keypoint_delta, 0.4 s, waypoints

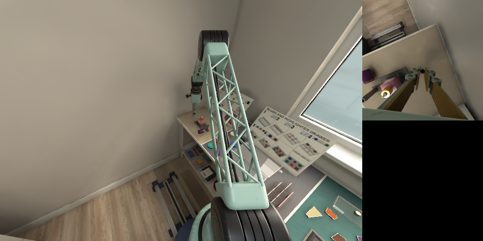R 127 767 1001, 0 100 1, 2 -1 100, 14. Camera 824, 0 65 76, 100 0 0

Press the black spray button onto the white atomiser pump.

R523437466503501512496501484
